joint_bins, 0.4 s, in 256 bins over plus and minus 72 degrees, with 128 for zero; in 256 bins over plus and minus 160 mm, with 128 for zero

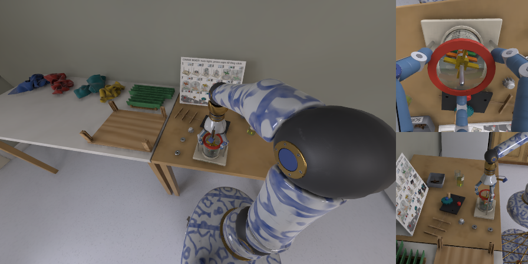R joints -51 4 -31 116 3 61 -33, 387 131 119, -1 1 -100, 62 78 0, 89, tips 0 -53 146, 45 27 147, -46 26 147. Torso joints 405. Base. Camera 16 160 624, 63 7 -77, 11 -99 0

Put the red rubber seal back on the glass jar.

128 128 128 128 128 128 128 175 128 118 128 141 134 129 114 135 129 128 128 128 128
